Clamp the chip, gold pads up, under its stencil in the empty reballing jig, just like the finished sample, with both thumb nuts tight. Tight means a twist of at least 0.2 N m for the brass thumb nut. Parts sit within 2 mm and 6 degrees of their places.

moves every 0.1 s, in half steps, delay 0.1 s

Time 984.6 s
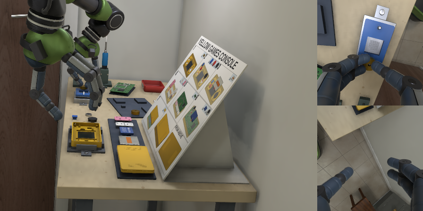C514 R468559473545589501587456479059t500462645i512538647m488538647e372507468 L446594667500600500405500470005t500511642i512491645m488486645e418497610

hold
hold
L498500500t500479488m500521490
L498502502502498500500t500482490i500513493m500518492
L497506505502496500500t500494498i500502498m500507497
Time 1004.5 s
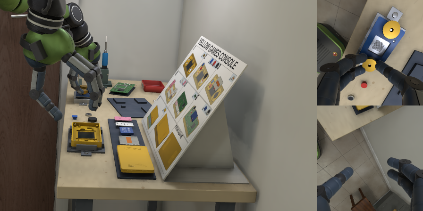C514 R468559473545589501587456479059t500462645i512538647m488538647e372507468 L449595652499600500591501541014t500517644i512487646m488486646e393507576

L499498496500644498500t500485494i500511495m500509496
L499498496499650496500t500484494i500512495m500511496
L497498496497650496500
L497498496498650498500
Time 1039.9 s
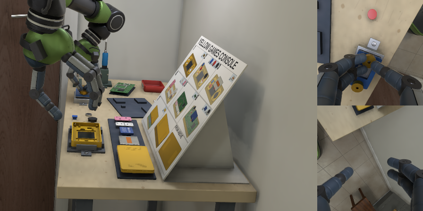C514 R468559474545589501587456479059t500462645i512538647m488538647e372507468 L448594652499600499407499462006t500510642i512485646m488489646e413502600

L498504498500548500500
L498504498500548500500
L500504498500548498500
L500504498500546498500
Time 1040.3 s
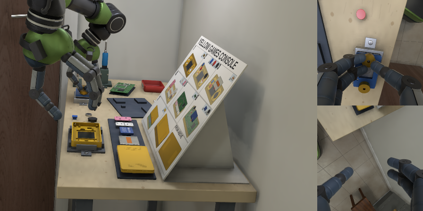C514 R468559474545589501587456479059t500462645i512538647m488538647e372507468 L448594652499600499401499486005t500510642i512484646m488490646e413503597

L499504496500534498500
hold
hold
hold
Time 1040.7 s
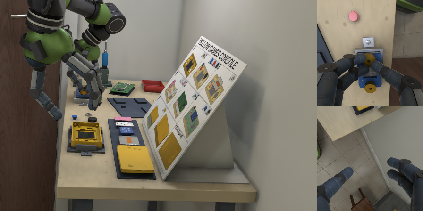C514 R468559474545589501587456479059t500462645i512538647m488538647e372507468 L448594653500600499400500500005t500510642i512485645m488492645e412503596

hold
L498498498500500500500
hold
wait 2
L498498498
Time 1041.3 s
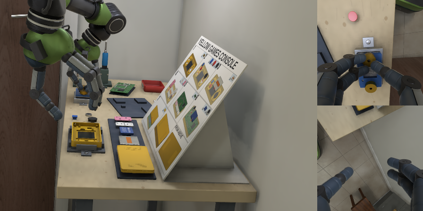C514 R468559474545589501587456479059t500462645i512538647m488538647e372507468 L448594653499600499400499500004t500510642i512485645m488492645e412503596

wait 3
L498498498500498500500t500484492m500511494
L497502496500490500500t500487494i500514495m500508495
L497504494500480500500t500498499i500505498m500499499
L497506492500480500500t500510502i500496500m500489501
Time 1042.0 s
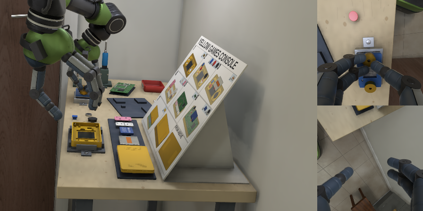C514 R468559474545589501587456479059t500462645i512538647m488538647e372507468 L448594653499600499400499496004t500510642i512485645m488492644e412503596

Lt500513503i500493501m500486502
L497504494t500515504i500492502m500485503
Lt500510502i500494502m500489502
Lt500503501i500498501m500496501
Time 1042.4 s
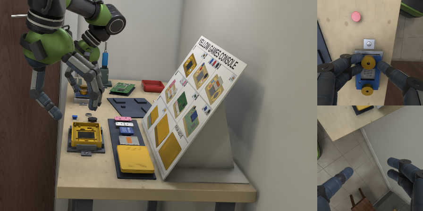C514 R468559474545589501587456479059t500462645i512538647m488538647e372507468 L448595652499600499401499490030t500524646i512477647m488477647e412503597

Lt500499500m500501500
Li500501500
hold
L498500498
L499502496
Lt500494500i500506500m500506500
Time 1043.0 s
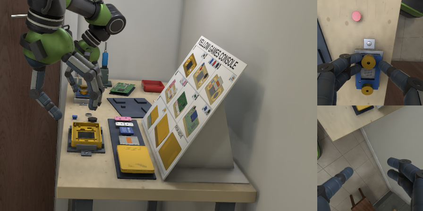C514 R468559474545589501587456479059t500462645i512538647m488538647e372507468 L448595652499600499401499490029t500524646i512478647m488477647e412503597

hold
L500500498t500494500i500506500m500506500
Li500503499
Lt500488495i500510496m500509496
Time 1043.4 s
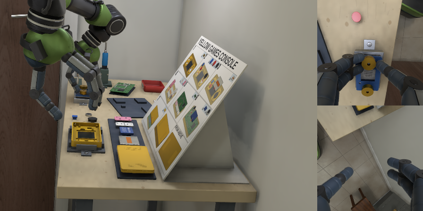C514 R468559474545589501587456479059t500462645i512538647m488538647e372507468 L448595652499600499401499490018t500518646i512482647m488483647e413503597

Lt500477488i500519492m500518492
L498498498500508498500t500472484i500523490m500522490
L498498500500520498500t500472484i500523489m500522490
L500496500502532500500t500472484i500524489m500523489
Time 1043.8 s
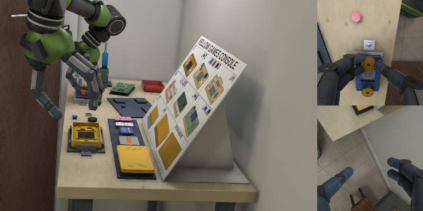C514 R468559474545589501587456479059t500462645i512538647m488538647e372507468 L448595652500600498400500494014t500515644i512484646m488485646e412503596

L500496500502540500500t500472484i500525488m500523489
L500496500502544500500
L500496500500544500500
L500498500500546500500
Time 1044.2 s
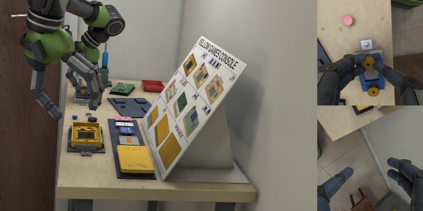C514 R468559474545589501587456479059t500462645i512538647m488538647e372507468 L448595652500600499401500516012t500514644i512485646m488486646e410504594

L500498498500546500500
L500498498500546498500
L499500496500546498500t500476487i500526487
L497502496500546498500t500479488i500524489
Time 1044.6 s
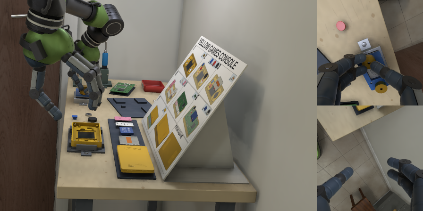C514 R468559474545589501587456479059t500462645i512538647m488538647e372507468 L448595652499600499408500538005t500509641i512485646m488488645e408505591

L497502496500546498500
L497504496500542500500
L497504496500534500500
L495504497498528500500
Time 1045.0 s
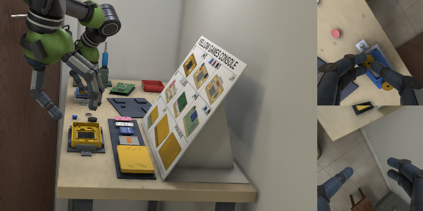C514 R468559474545589501587456479059t500462645i512538647m488538647e372507468 L449595652499600500418499557006t500509641i512485646m488488645e405506588

L495504497498522498500
L498498498500494500500
hold
hold
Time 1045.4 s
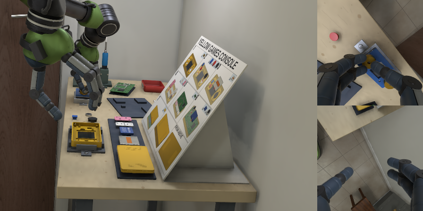C514 R468559474545589501587456479059t500462645i512538647m488538647e372507468 L449594652499600500419499559006t500510641i512486646m488489645e405506587

L498500498
hold
Lt500481489i500520491m500516492
Lt500493497i500509496m500505497
Lt500509503i500495500m500492501
Lt500515504i500491501m500487502
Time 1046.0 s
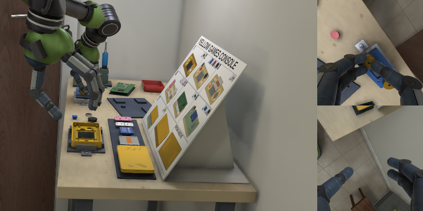C514 R468559474545589501587456479059t500462645i512538647m488538647e372507468 L449594652499600500418499558006t500510642i512485645m488489645e405506588

Lt500517504i500490501m500485502
Lt500517504m500492501
Lt500506501i500497500
Lt500499500
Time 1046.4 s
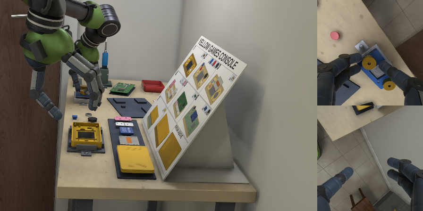C514 R468559474545589501587456479059t500462645i512538647m488538647e372507468 L448595652499600500418499557035t500528646i512476646m488476646e405506588

L498490500t500506499i500491500m500491500
L498480500t500512499i500486500m500486500
L495460497500500498500t500511500i500488500m500488500
L493440493
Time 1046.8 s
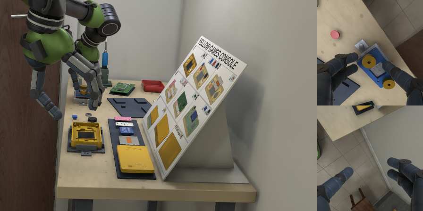C514 R468559474545589501587456479059t500462645i512538647m488538647e372507468 L449593652499600500418499557052t500535645i512466646m488466647e404506587

L483422478
L470412462500500498500
L460412447
L457418444
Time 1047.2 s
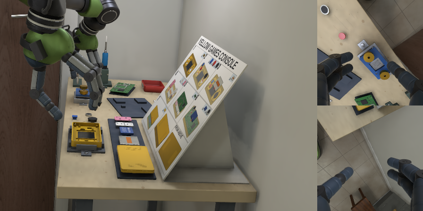C514 R468559474545589501587456479059t500462645i512538647m488538647e372507468 L446582649500600500418500557060t500539646i512462646m488462646e397507580

L462432449
L469448458
L478466473
hold
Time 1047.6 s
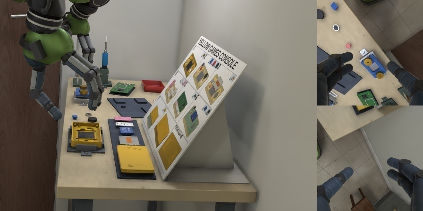C514 R468559474545589501587456479059t500462645i512538647m488538647e372507468 L441571641501600500418501557060t500539646i512462646m488462646e390507574

L493492495500500500500
hold
hold
L498498498
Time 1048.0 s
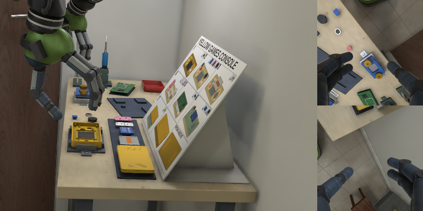C514 R468559474545589501587456479059t500462645i512538647m488538647e372507468 L440570640501600500418500557060t500539646i512462646m488462646e390507573

hold
hold
hold
hold
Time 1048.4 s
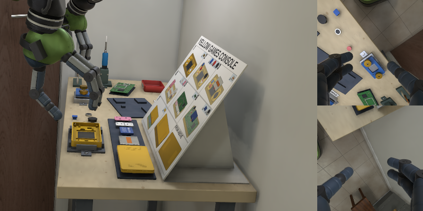C514 R468559474545589501587456479059t500462645i512538647m488538647e372507468 L440570640500600500418500557060t500539646i512462646m488462646e390507573

hold
hold
hold
hold
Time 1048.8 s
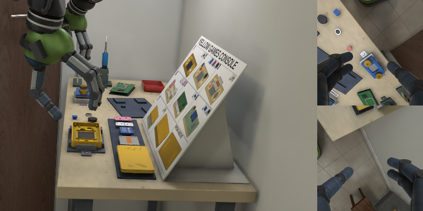C514 R468559474545589501587456479059t500462645i512538647m488538647e372507468 L440570640500600500418500557060t500539646i512462646m488462646e390507573

done
